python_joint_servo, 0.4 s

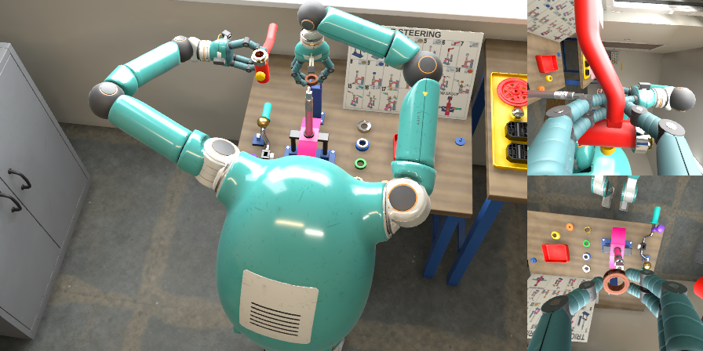R joints 137 30 -68 82 109 -102 -20, 437 83 411, 0 0 -100, -28 96 0, 29, tips 0 -24 146, 12 22 146, -12 23 146. L joints 92 110 -76 110 21 61 -109, 458 231 444, 14 -99 0, 0 0 100, 19, tips 0 18 145, 12 -18 146, -12 -17 145. Torso joints 367. Base. Camera -630 -194 1704, 48 21 -85, 29 -95 -7
right.servo_j([2.395, 0.526, -1.193, 1.440, 1.909, -1.782, -0.346])
right.gripper.move(0.029)
right.move_thumb(0.000, -0.024, 0.146)
right.move_index(0.012, 0.022, 0.146)
right.move_middle(-0.012, 0.023, 0.146)
left.servo_j([1.605, 1.918, -1.323, 1.916, 0.369, 1.073, -1.907])
left.gripper.move(0.019)
left.move_thumb(0.000, 0.018, 0.145)
left.move_index(0.012, -0.018, 0.146)
left.move_middle(-0.012, -0.017, 0.145)
torso.move(0.367)
base.move(0.000, 0.000, 0.000)

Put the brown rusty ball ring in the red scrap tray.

right.servo_j([2.365, 0.751, -1.235, 1.567, 1.942, -1.769, -0.430])
right.gripper.move(0.014)
right.move_thumb(0.000, -0.015, 0.143)
right.move_index(0.012, 0.019, 0.145)
right.move_middle(-0.012, 0.015, 0.144)
left.servo_j([1.603, 1.918, -1.324, 1.916, 0.369, 1.072, -1.909])
left.gripper.move(0.004)
left.move_thumb(0.000, -0.006, 0.134)
left.move_index(0.012, 0.005, 0.135)
left.move_middle(-0.012, 0.004, 0.136)
torso.move(0.368)
